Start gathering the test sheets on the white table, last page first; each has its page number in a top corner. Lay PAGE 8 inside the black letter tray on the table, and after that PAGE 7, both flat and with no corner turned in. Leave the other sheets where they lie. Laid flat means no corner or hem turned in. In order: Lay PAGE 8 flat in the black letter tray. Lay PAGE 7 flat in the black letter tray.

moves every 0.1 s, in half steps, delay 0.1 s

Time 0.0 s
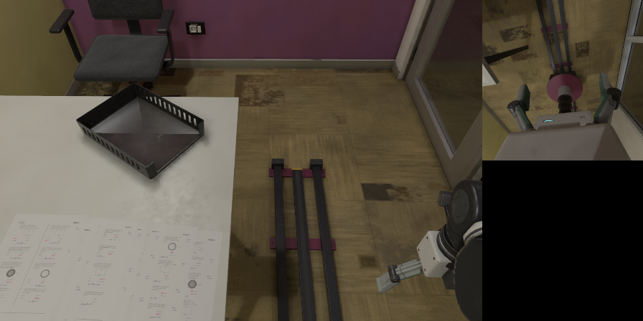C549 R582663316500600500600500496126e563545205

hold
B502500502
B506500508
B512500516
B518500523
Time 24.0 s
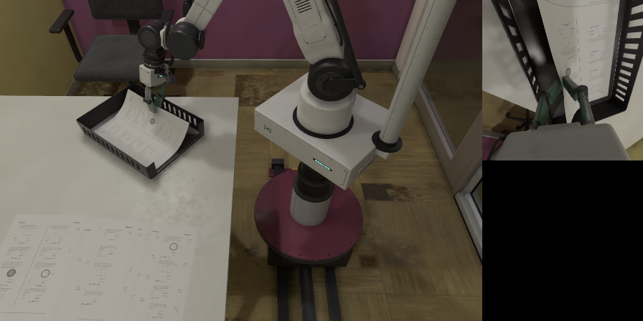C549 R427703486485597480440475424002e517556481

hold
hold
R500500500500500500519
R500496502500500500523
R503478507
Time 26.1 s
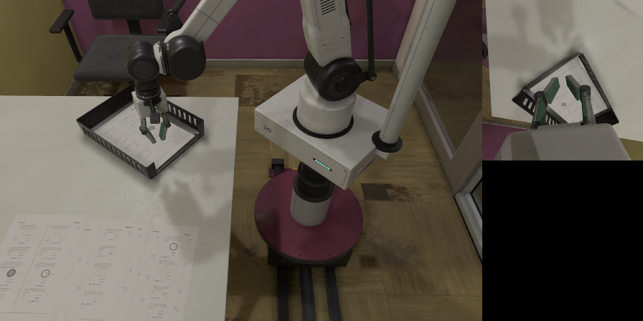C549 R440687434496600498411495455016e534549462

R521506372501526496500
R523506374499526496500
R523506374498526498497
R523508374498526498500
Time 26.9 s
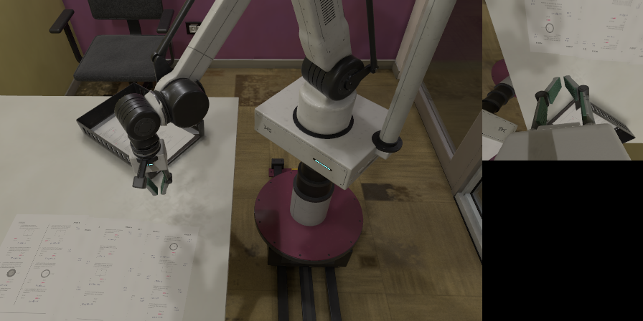C549 R447690389499600500401499486008e528554445

R521546384498520500503
R521556386498518500503
R520560390498516500503
R517560397498512500497
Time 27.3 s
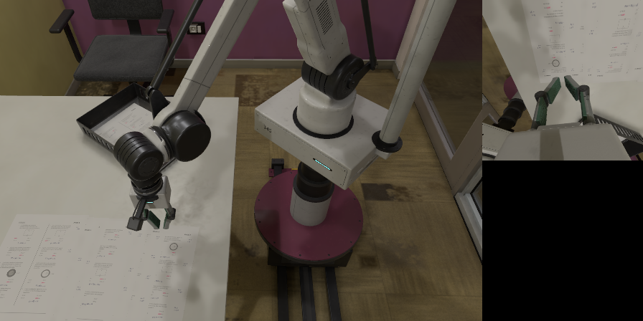C549 R451697368500600500400500499011e523560432

R516558407498510500500
R513554427498508500500
R510550445
R507542463500504500500
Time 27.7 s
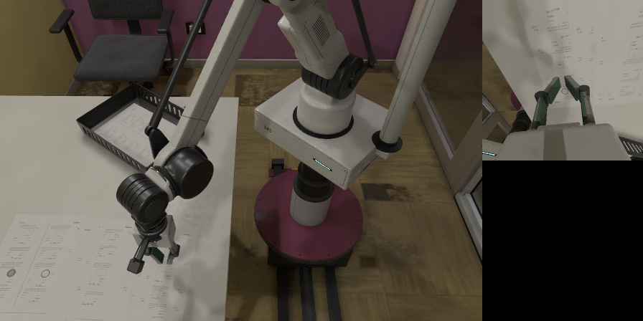C549 R454707351500600500400500506009e518568420

R505532477
R502520488
hold
hold
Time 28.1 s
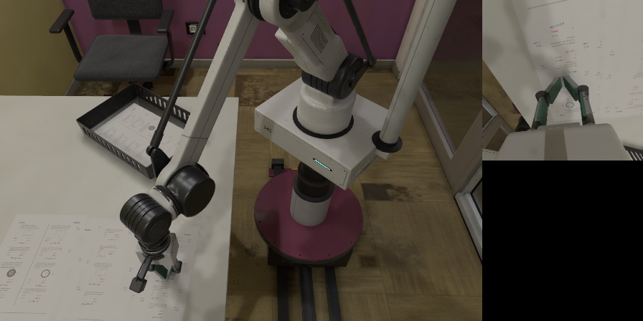C549 R455714346500600500400500508006e516573415

hold
R500500500
R500504500500498498500
R500508500
R498512500
R498512500500498500500
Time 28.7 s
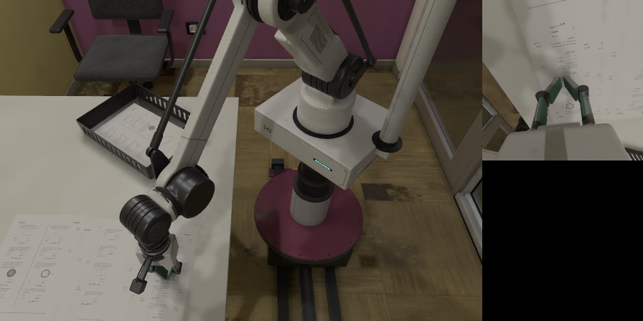C549 R455715346500600500400500507006e515573414

R500512502
R500512502
R500512500
R500500500
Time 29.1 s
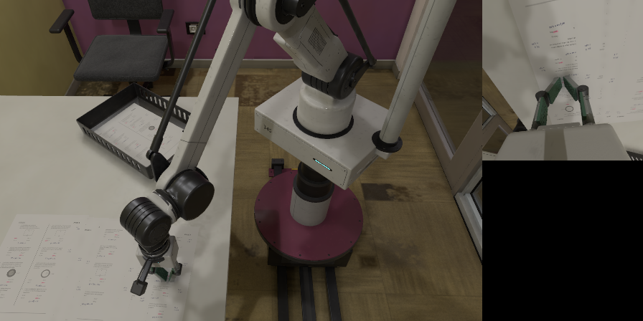C549 R454716346500600500400500506006e514574413

hold
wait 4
R500502500
R506502499
R535502499
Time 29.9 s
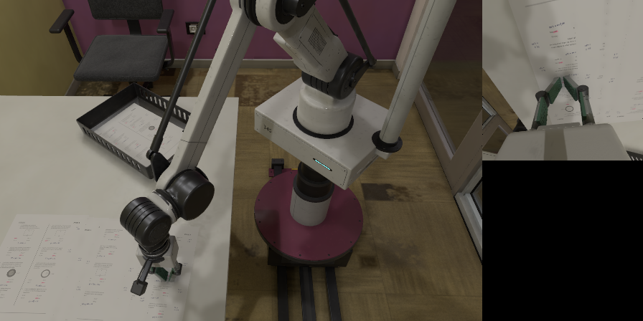C549 R454716346500600500400500506006e514574413

R567502496
R592502495
R598502494
R600502496500498500500
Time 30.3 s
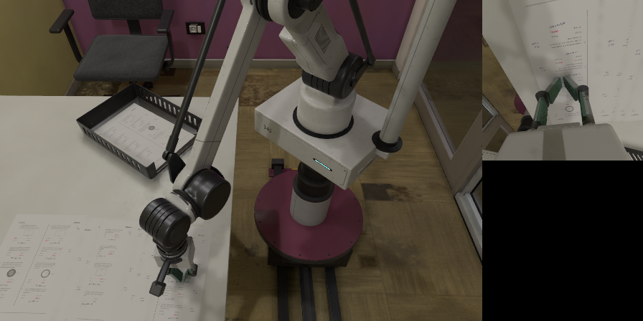C549 R466716345500600500400500506006e519572413

R598502496
R589502497500496498500
R575502499
R555502500
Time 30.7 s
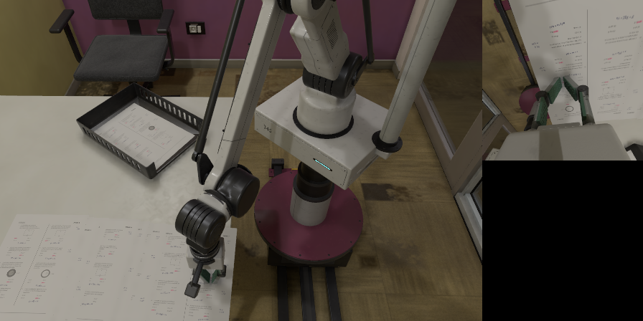C549 R482716344500600500400500505006e527568413

R538502500
R520502499
hold
hold
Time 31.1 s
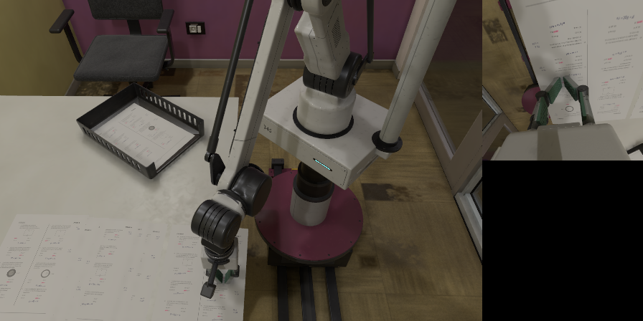C549 R489716344500600500400500504006e530567413

hold
R508492501499498506526
R518484503500498512540
R528478502499498522540
R532484501500500528540
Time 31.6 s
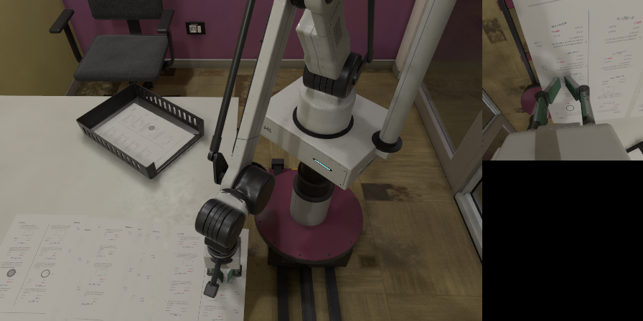C549 R490715344497600500400497504016e532566414

R536494499501500536540
R537502497502500541540
R526506500502500545500
R510508499501500547500
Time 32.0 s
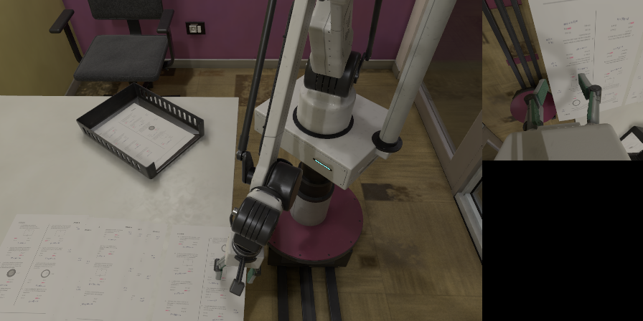C549 R496714344477597500403477503071e540563413

R498512500501500549500
R490514499501500549495
R484514500501500547500
R478512501502500545487
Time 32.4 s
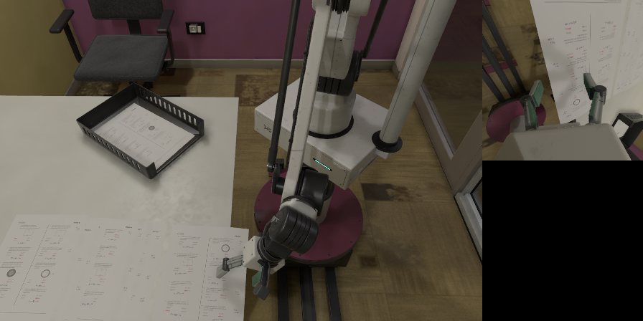C549 R497716344450587501413450503083e546566406

R474508500502500543500
R474504500503502537479
R484500500502502525500
R496496499500500512467
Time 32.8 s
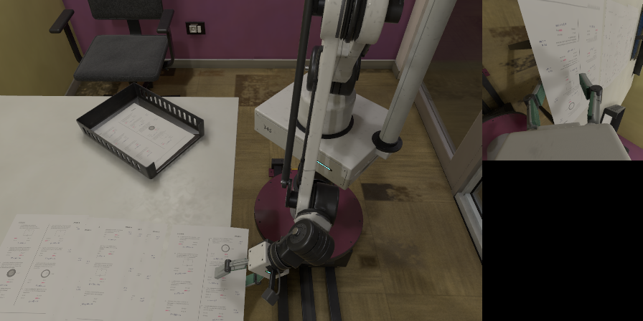C549 R493717344429571502429429503063e548574396

R508494501
R516492500500500500472
R520492499
R522492499
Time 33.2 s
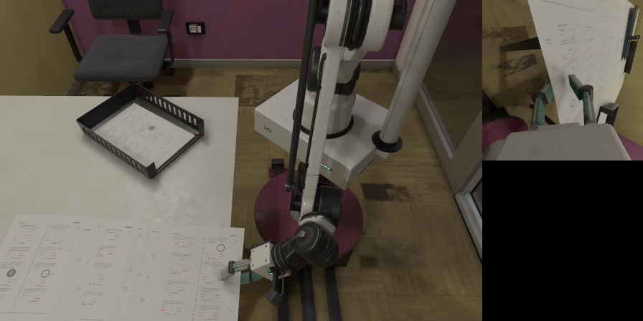C549 R493716344426567502433426503023e550575395

R516496500
hold
R502500500
R500500500500500500487
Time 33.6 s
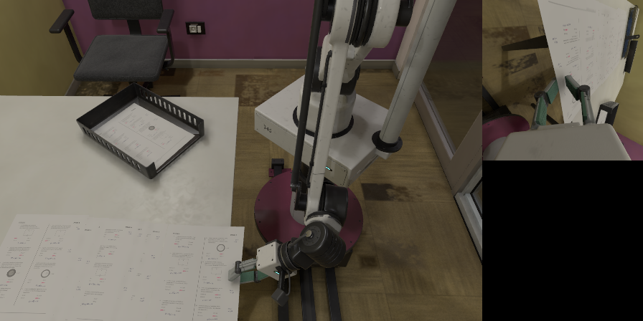C549 R496715344426567502433426503013e552574395

hold
R500500500
hold
R502498500
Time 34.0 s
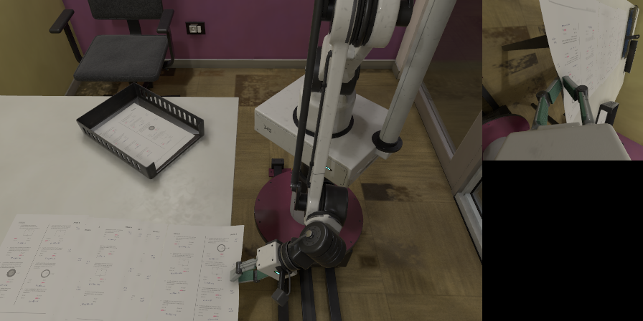C549 R496715344426567502433426503003e552574395

R506486501501500496500
R512470500499500492500
R518448501500500484500
R520432499500500476500
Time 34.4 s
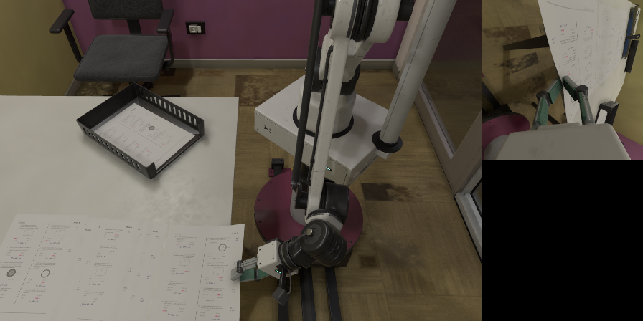C549 R497713344427569502431427503003e552572398

R516418500499500465500
R508410501498500459500
R496408501498498455500
R488410502496498455500
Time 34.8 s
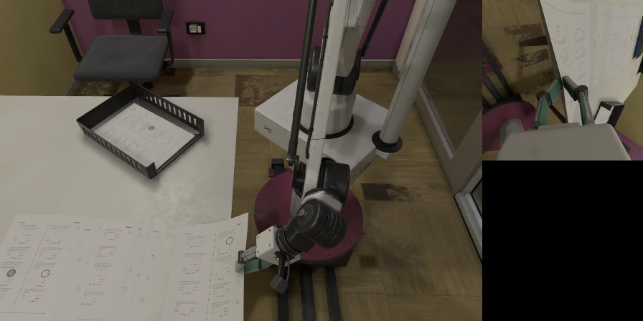C549 R500700344441581503419441503003e553559416

R476408500497500453500
R467406501497500453500
R457400502497500453500
R449396503496500455500
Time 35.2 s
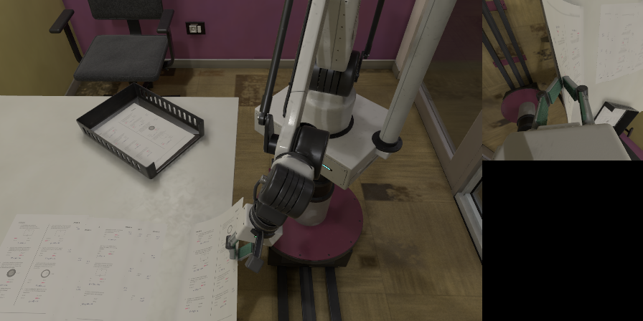C549 R497683344467594501406467503003e552551435

R443390502498500459500
R441386503499498465500
R437390513500496476500
R433400531500492484500
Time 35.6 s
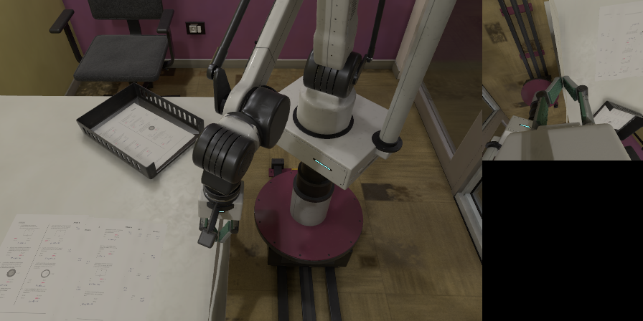C549 R487664345492600500400492503003e549549443

R427430560499486492500
R421462583500480498500
R420488602500476500500
R420498605502474502500
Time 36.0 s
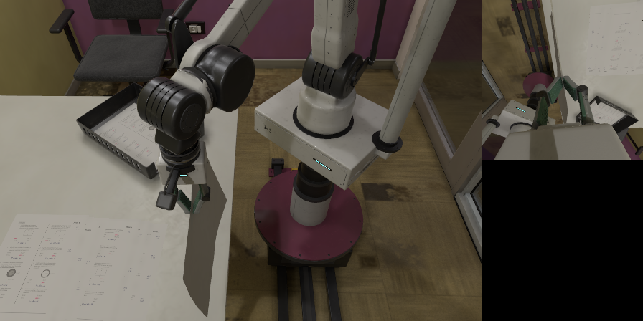C549 R475650354500600499400500496003e549547449

R420504607502472502500
R421504610502472502500
R421504610502474502500
R422504608502474502500
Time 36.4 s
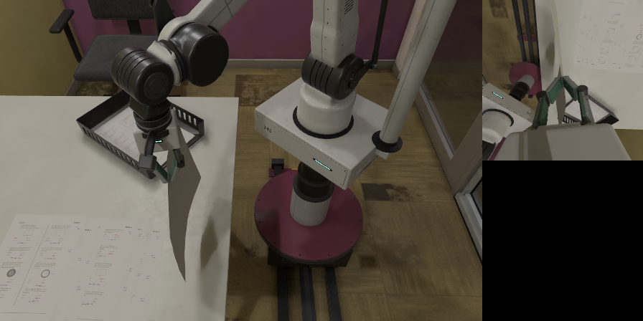C549 R461650373500600499402499479003e549546455

R420504607502474502500
R420504607502472502500
R421502610502472502500
R422502608502474502500
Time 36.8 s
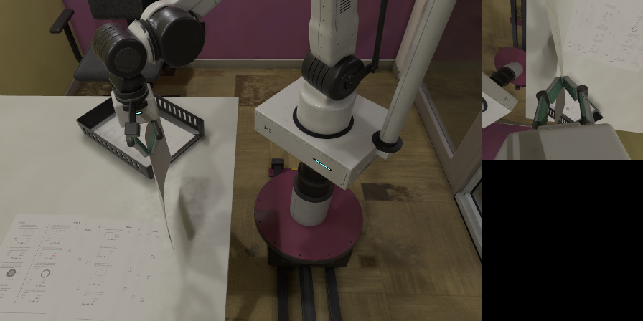C549 R447650392499600499407499464003e547546459

R422502608502474502500
R420504607502474500500
R420504607502472500500
R420502607502474500500
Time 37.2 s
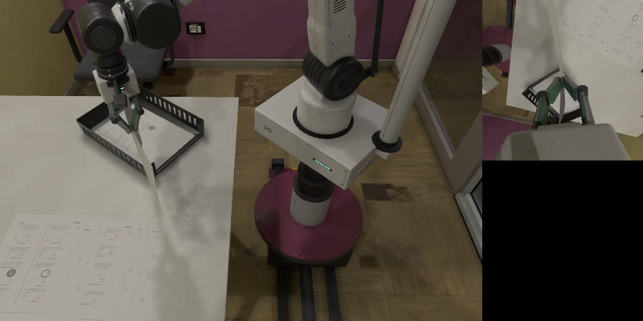C549 R433650412499600499414498449003e543547461

R421502610502474500500
R422502608502474500500
R422504608502472500500
R422502606502474500500
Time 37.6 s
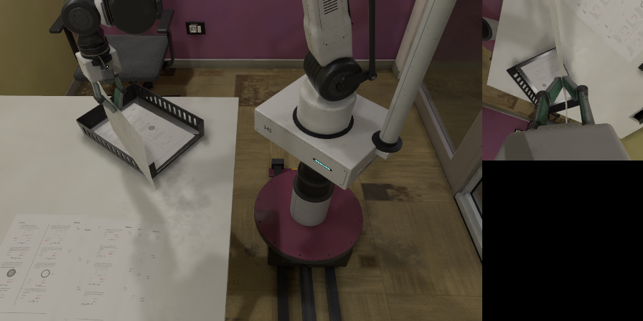C549 R419651431500600499424499435003e535548463

R429502601502476500500
R437502588502478500500
R452502566502484500500
R467502544500488500500
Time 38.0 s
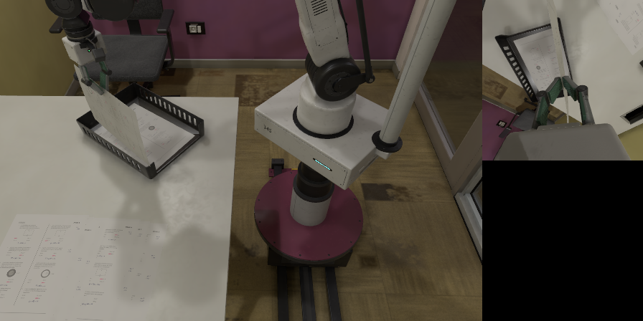C549 R406651449500600499435500424003e526551465

R484500524
hold
R498500502
hold
